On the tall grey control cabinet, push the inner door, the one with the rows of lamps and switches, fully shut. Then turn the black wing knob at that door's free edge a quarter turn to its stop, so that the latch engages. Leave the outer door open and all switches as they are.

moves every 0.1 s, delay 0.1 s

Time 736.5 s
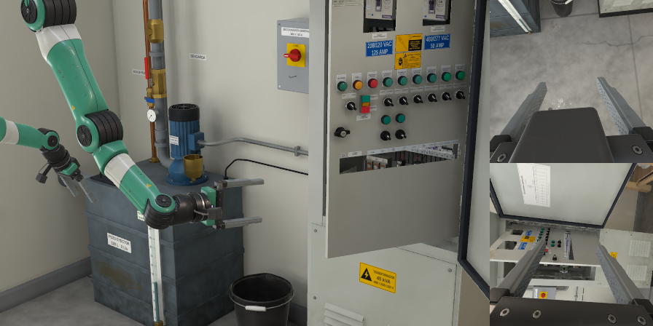C518 R503643646585506553497600494080e414605645 L367701800532588536575500434080e313615738

R475456483506488496500
R476467487504490498500
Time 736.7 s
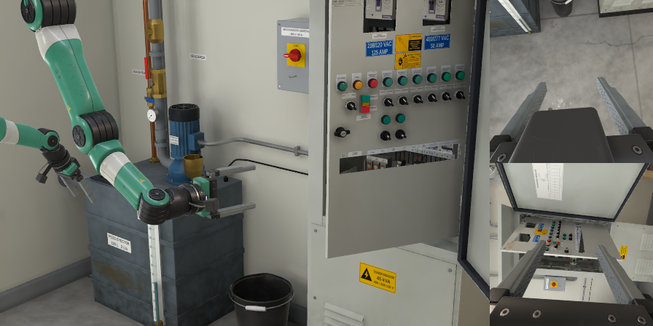C518 R499635643580502559499600498080e412605643 L367701800532588536575500434080e313615738

R479476490502491499500
R484484494501494499500
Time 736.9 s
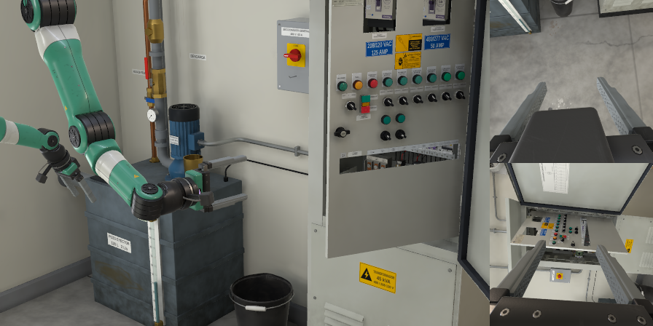C518 R494630640577501564500600499080e411605641 L367700800532588536575500434080e313615738

R490490496501496500500
R495495498
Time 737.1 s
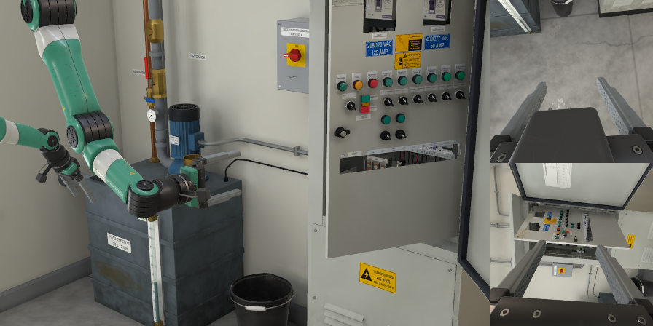C518 R492628640575500566500600500080e411605640 L367700800532588536575500434080e313615738

hold
hold
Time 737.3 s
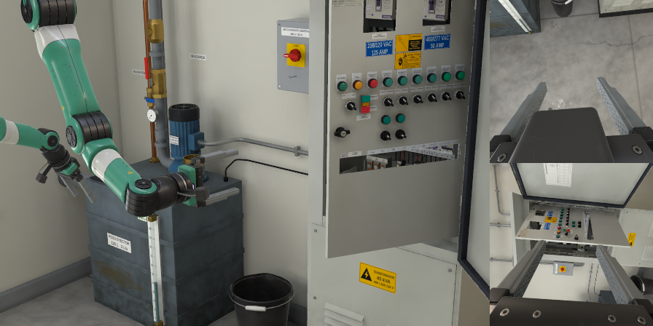C518 R492628639575500567500600500080e411604640 L367700800532588536575500434080e313615738

hold
R500501500 L500501500
R500507500e501507499 L500507500e500508500
R500516500e501516499 L500516500e500516500
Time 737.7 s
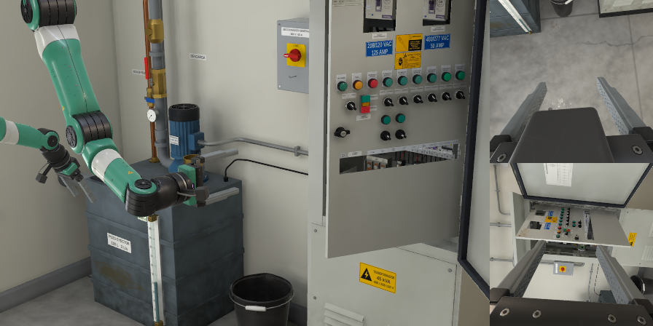C518 R492628639575500567500600500080e411605640 L367701800532588536575500434080e313616738

R500525500e501522499 L500525500e501523501
R500528500e502522497 L500528500e502524502
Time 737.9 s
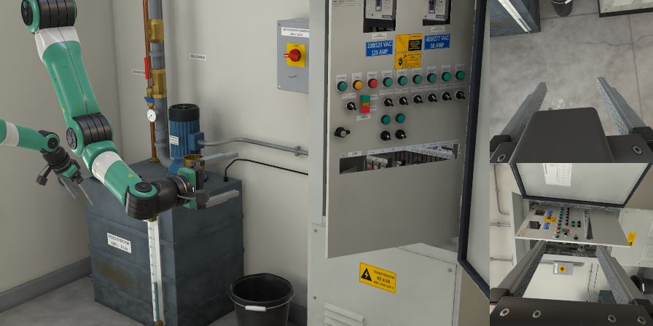C518 R492632639575500567500600500080e411609640 L367704800532588536575500434080e313620738

R501528500e502521497 L500527500e502523502
R500524500e501522499 L500524500e500523500
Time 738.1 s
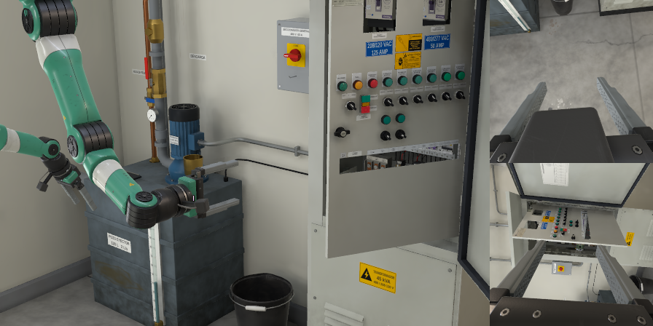C518 R492637639575500567500600500080e411613639 L367710800532588536575500434080e313624739

R500517500e498525503 L500517501e498523498
Re497519503 Le497516497
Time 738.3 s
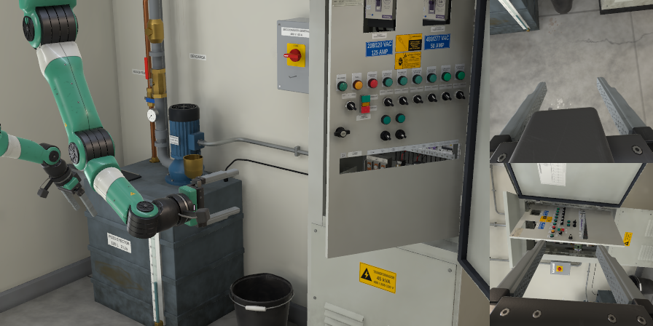C518 R492640639575500567500600500080e411615639 L367713800532588536575500434080e313626739

L500502500
R500500500
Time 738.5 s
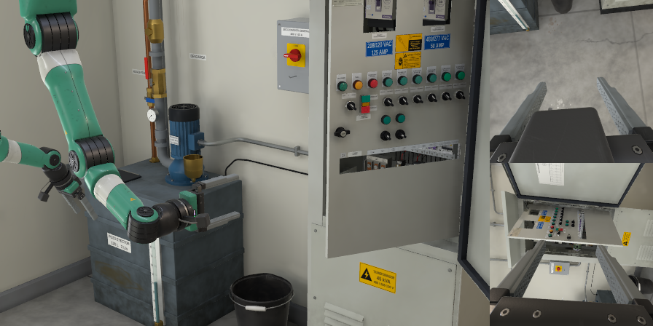C518 R492643639575500567500600500080e411620640 L367715800532588536575500434080e313630738

hold
hold
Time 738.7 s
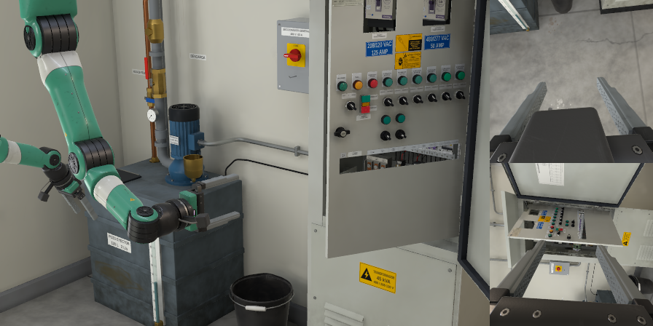C518 R492643639575500567500600500080e411619640 L367715800532588536575500434080e313630738

hold
B501500500
B505499501
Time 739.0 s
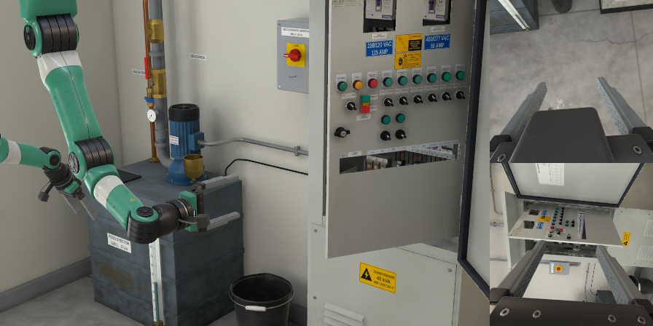C518 R492643639575500567500600500080e411619640 L367715800532588536575500434080e313630738

B513499503
B522498504
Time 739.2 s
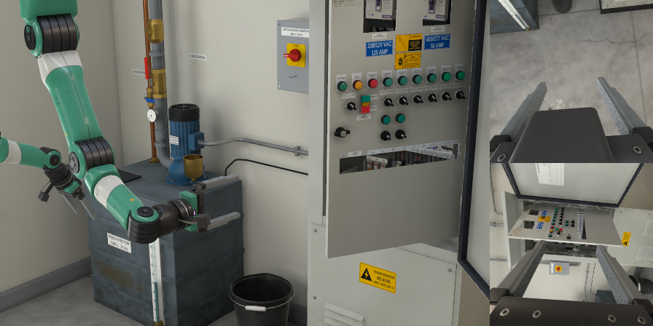C518 R493643640574500567500600500080e413619642 L367715800532588536575500434080e314630739

B531497506
B539496507
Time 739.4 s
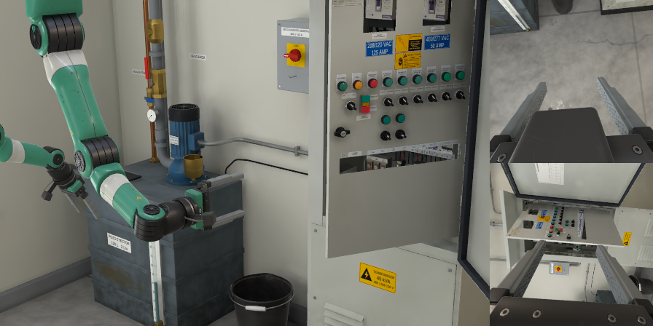C518 R497643645574500567500600500080e418619647 L371715804531588536576500435080e319630743

R501500501 B546496509
B552496510
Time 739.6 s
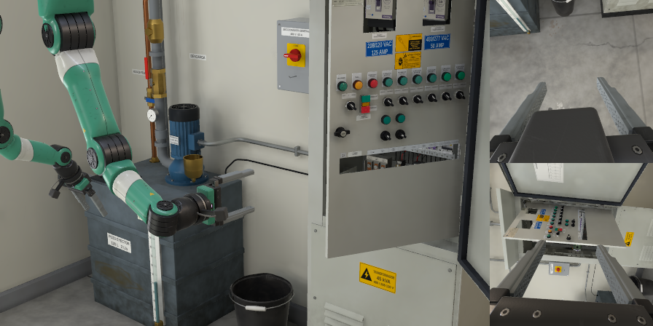C518 R504643653573500568500600500080e425619654 L376715811531588537577500436080e325630750

B557495511
B562494512
